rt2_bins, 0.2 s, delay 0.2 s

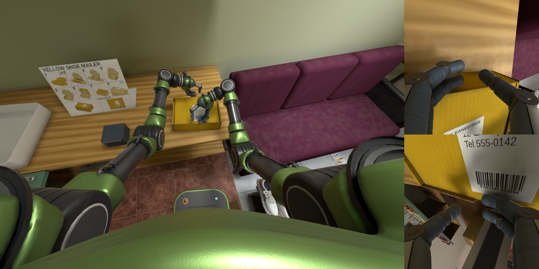R 557 -7 116, -37 48 -79, -5 -87 -50, 28, tips 0 -23 145, 12 22 147, -12 22 146. L 770 -20 108, 23 -46 -86, -2 -88 47, 19, tips 0 19 146, 12 -18 147, -12 -18 146. Base. Camera 125 -5 775, 45 -4 -89, -8 -100 0

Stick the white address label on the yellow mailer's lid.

0 129 128 127 128 128 128 187 128 128 128 128 128 128 128 128 128 128 128 128 128 128 128 215 128 128 128 128 128 128 128 127 128 128 128 128
